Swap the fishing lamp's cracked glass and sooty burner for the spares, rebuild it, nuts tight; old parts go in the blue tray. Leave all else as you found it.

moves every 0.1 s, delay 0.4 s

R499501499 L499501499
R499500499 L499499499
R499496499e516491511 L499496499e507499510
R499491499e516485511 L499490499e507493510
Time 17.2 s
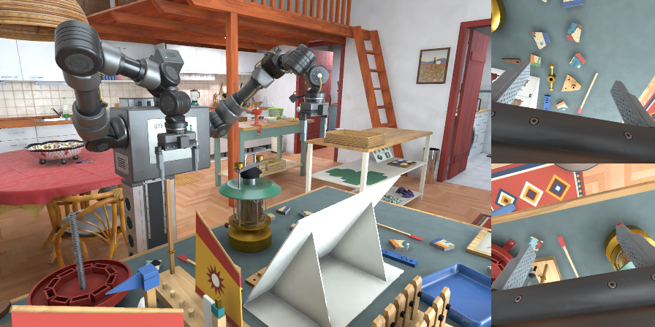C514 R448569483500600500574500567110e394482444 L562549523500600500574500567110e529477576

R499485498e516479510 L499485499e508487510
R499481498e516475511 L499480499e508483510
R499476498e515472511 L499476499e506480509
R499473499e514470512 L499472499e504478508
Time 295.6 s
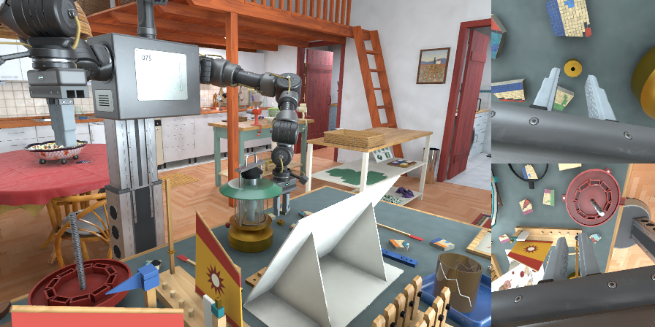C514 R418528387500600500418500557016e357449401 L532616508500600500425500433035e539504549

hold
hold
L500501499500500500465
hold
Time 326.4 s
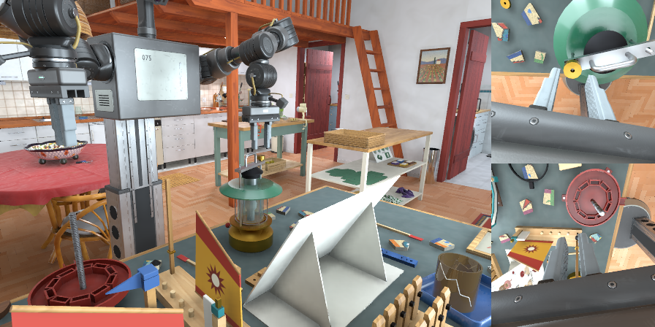C514 R418528387500600500418500557016e357449401 L512550487500600500419500442035e529457536

L500500498501437500500
L500501499501437500500e510499516
L500502499500437500500e510498516
L500506499500436499500
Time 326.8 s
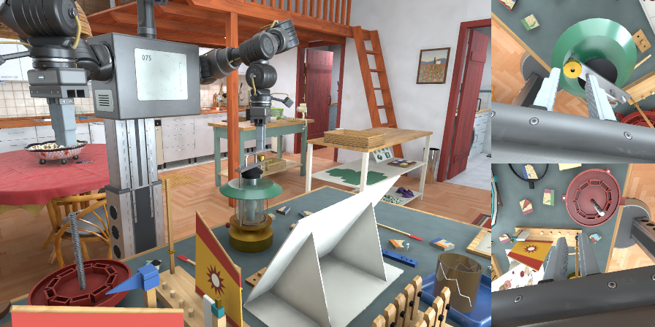C514 R418528387500600500418500557016e357449401 L512550487500600500489500401035e530459536

L499514498500434500500e514516514
L500521498500433500500e513515513
L501522498500433500500e512514513
L500517498500446500495e512514513
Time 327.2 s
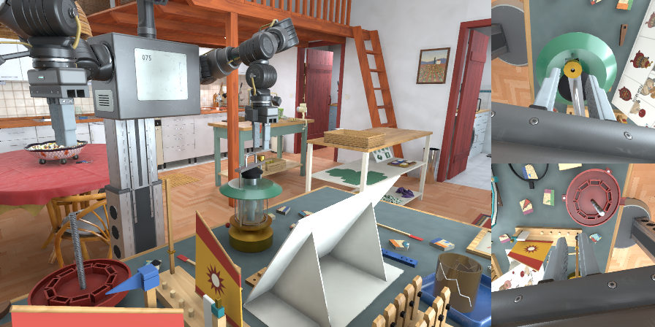C514 R418528387500600500418500557016e357449401 L512550487500600500566500425035e530458536

L499510499500470500500e513511516
L500503499500490500495
L500501499500499500495
hold
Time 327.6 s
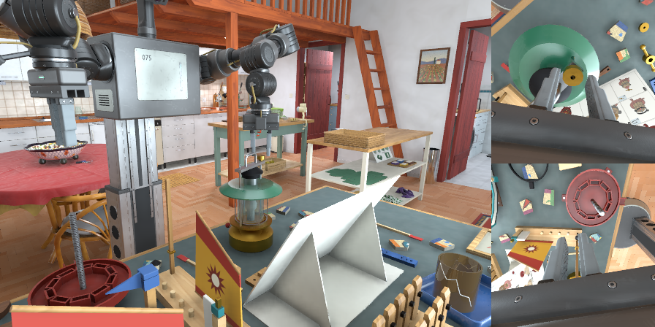C514 R418528387500600500418500557016e357449401 L512557487500600500600500503035e530462535

L500501498500500500495
hold
L500501498500500500495
L500501498500513500504
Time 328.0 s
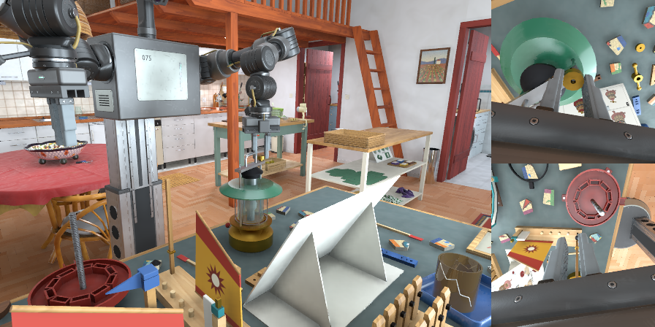C514 R418528387500600500418500557016e357449401 L512558487500600500598500519026e531465535

L500501498500535500500
L500501498500553500500e506490513
L500501498500561500500
L500501498500562500500
L500501498500563500500e505488513
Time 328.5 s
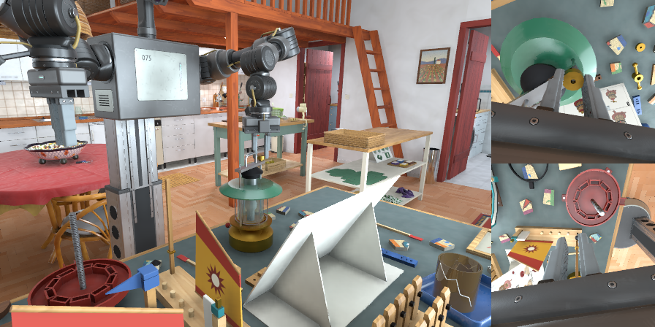C514 R418528387500600500418500557016e357449401 L512558487500600500600500509025e531465535

L500501498500563500500
L500501498500563500500
L500501498500563500500e504488512
L500501498500563500500
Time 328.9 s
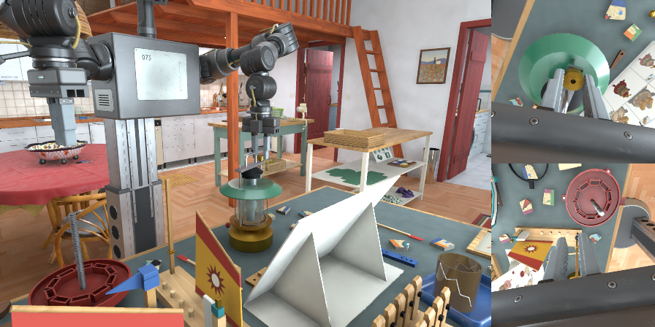C514 R418528387500600500418500557016e357449401 L512558487500600500583500444025e530461534

L500501498500563500500
L500501498500563500500e502487511
L500501498500563500500e506494512
L500501498500562500500
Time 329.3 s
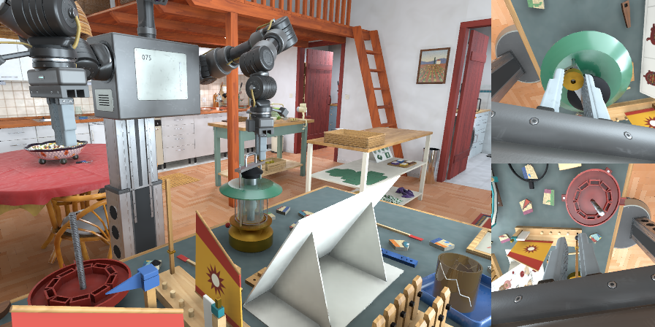C514 R418528387500600500418500557016e357449401 L512558487500600500514500401025e527457533

L500501498500563500500e511500514
L500501498500563500500e510500514
L500501497500563500500
L500501497500563500500e511501515
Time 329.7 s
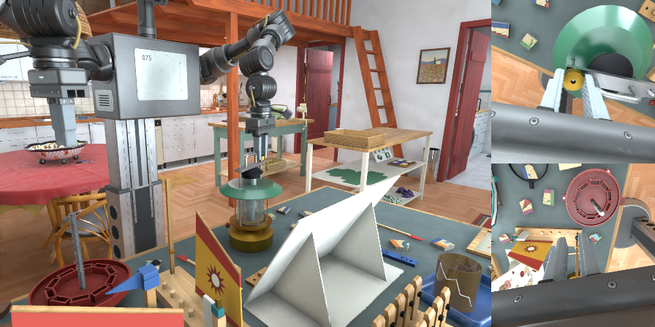C514 R418528387500600500418500557016e357449401 L512558487500600500436500423025e525453532

L500501497500563500500
L500501497500563500500e513502516
L500501498500563500500
L499501498500563500500e512501515
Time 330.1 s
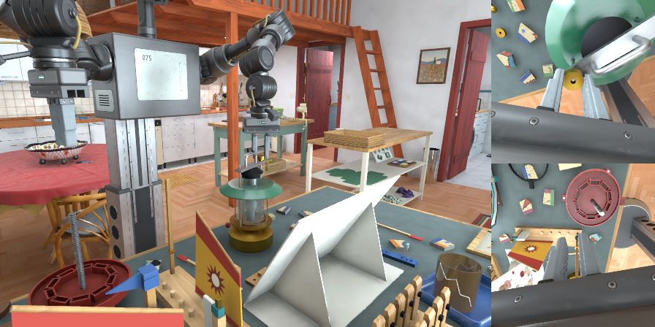C514 R418528387500600500418500557016e357449401 L512558487500600500400500495025e524452532

L499501498500563500500e511500515
L499501498500563500500
L499501498500563500500
L499501498500563500500
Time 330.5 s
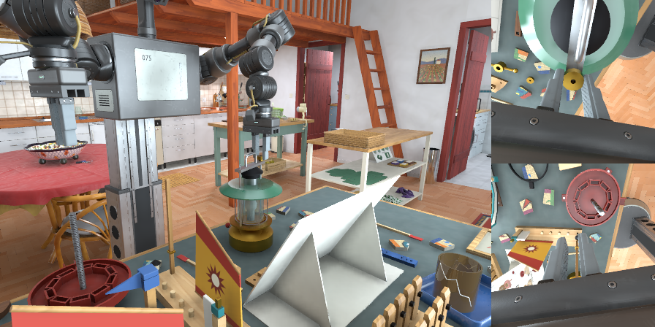C514 R418528387500600500418500557016e357449401 L512558487500600500429500570025e525453532

L499501498500551500500
L500501498500530500500
L500501498500511500504
hold
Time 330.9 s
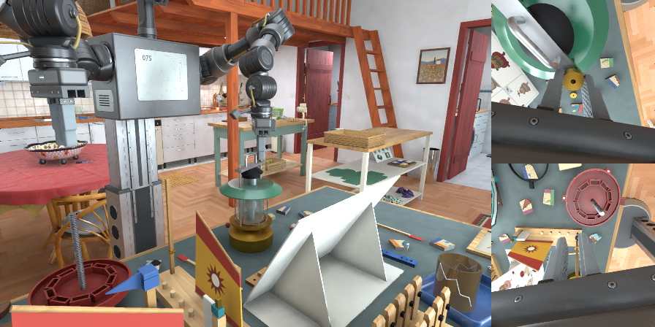C514 R418528387500600500418500557016e357449401 L512558487500600500504500600025e524451531

hold
hold
hold
hold
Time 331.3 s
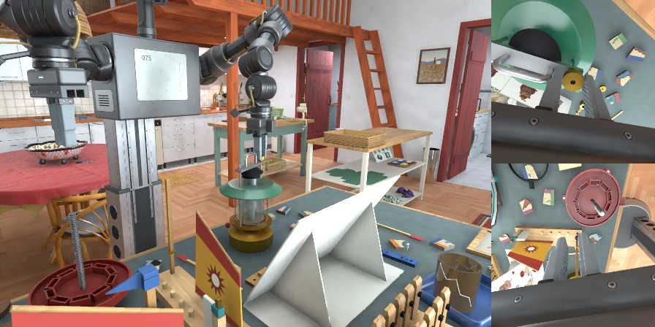C514 R418528387500600500418500557016e357449401 L512558487500600500547500588027e522450531

L500501497500500500510
L500501497500500500503
L500499498
L500488498
L501476498500499500500
L504468499500491500500
L507476503500480500505
L516492505500462500500
L524505506500447500500
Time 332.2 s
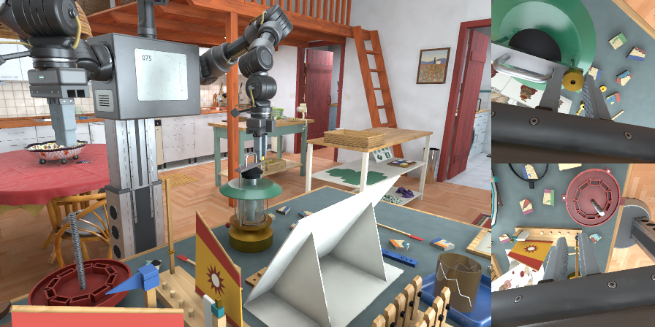C514 R418528387500600500418500557016e357449401 L512558487500600500547500588027e522449531

L529515507501437500500
L530520508501435500500e527522526
L529521508500435500500e525523525
L528522508500435500500
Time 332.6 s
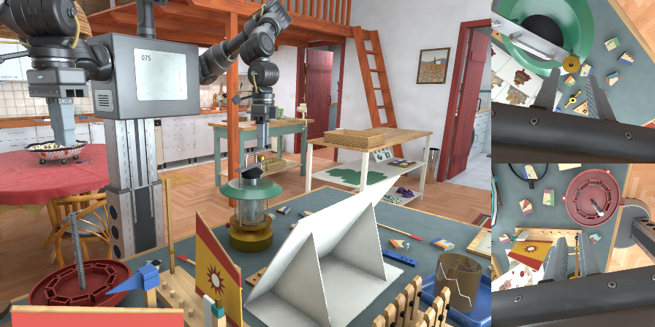C514 R417528387500600500418500557016e357449401 L515548488500600499524501597035e523444536

L526523508500436500500
L526524507500436499500
L526525507500436499500
L527527507500435500500
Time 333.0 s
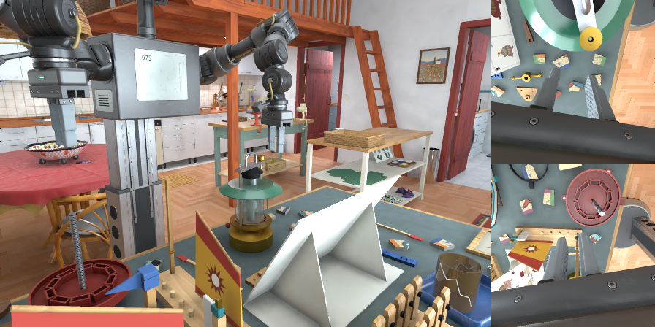C514 R418528387500600500418500557016e357449401 L526554492500600500444500583035e530452540

L528528508500435500500
L528529509500435500500e515530523
L527530508500436499500e512531520
L526531508500436499500
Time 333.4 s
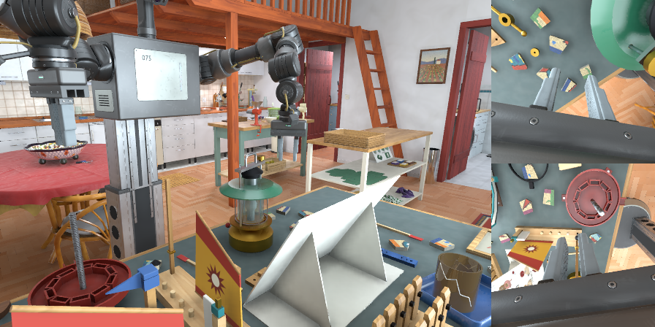C514 R418528387500600500418500557016e357449401 L536563495500600500401500511035e537463545

L526533507500436500500
L527535508500435500500
L527539508500436500500
L527543508500437499500
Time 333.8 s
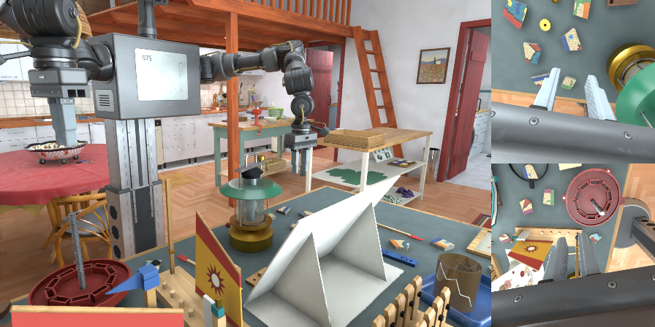C514 R418528387500600500418500557016e357449401 L547574498500600500427500432035e541475549

L525549507500441499500
L521553506500448500500
L513548504500466500500
L506538501500484499500
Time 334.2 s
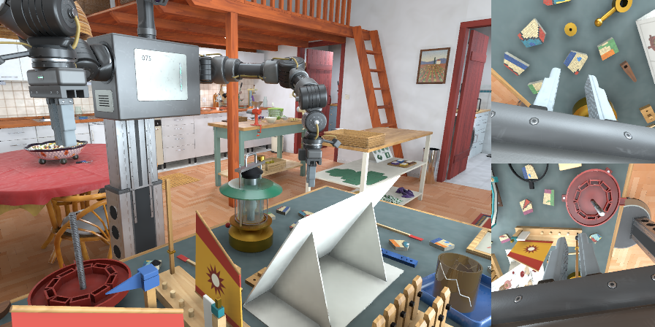C514 R418528387500600500418500557016e357449401 L558587502500600500504500400035e542490551

L500521498
hold
L499501499
hold
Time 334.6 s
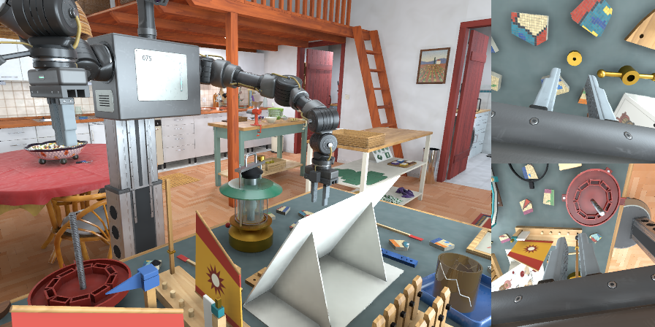C514 R418528387500600500418500557016e357449401 L567607505499600500568501426035e537509547

hold
L499511498
L499522498
L498531498
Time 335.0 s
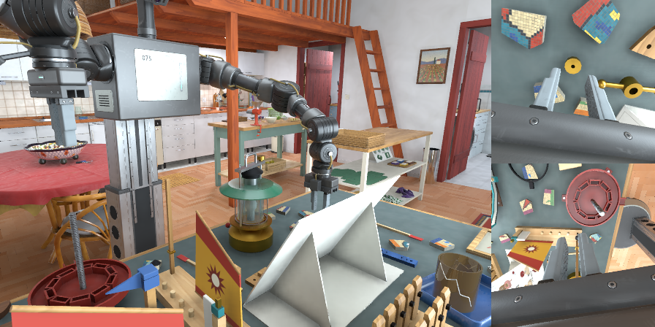C514 R418528387500600500418500557016e357449401 L567611505500600500569500427035e536510546

L499530498
L498523498
L499513499
L499505500
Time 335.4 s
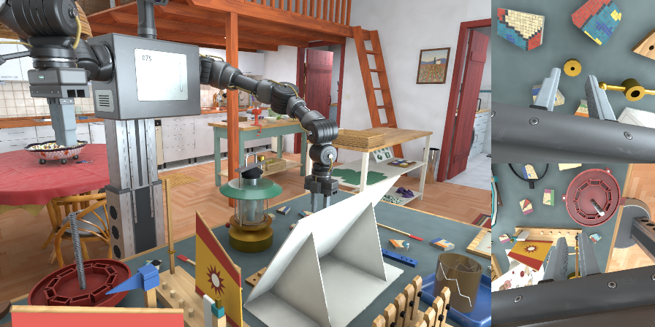C514 R418528387500600500418500557016e357449401 L567614504500600500568500427035e534513545

L499502500
hold
L499501500500500500465
hold
